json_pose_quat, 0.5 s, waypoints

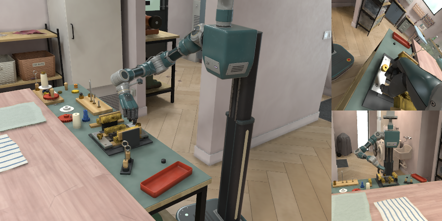R 451 -125 60, 0 2 -100, -15 99 2, 15, tips 15 23 124, 16 64 124, 7 44 75, -10 40 66, -21 39 60. Camera 838 1241 728, -35 -85 -40, -93 37 2
{"arm": {"position": [0.451, -0.125, 0.060], "rotation": [0.003, -0.077, 0.997, 0.008], "gripper": 0.015, "thumb": [0.015, 0.023, 0.124], "index": [0.016, 0.064, 0.124], "middle": [0.007, 0.044, 0.075], "ring": [-0.010, 0.040, 0.066], "little": [-0.021, 0.039, 0.060]}}

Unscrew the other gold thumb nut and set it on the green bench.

{"arm": {"position": [0.436, -0.098, 0.061], "rotation": [0.004, -0.077, 0.997, 0.006], "gripper": 0.018, "index": [0.015, 0.069, 0.125], "ring": [-0.010, 0.041, 0.066], "little": [-0.021, 0.039, 0.059]}}
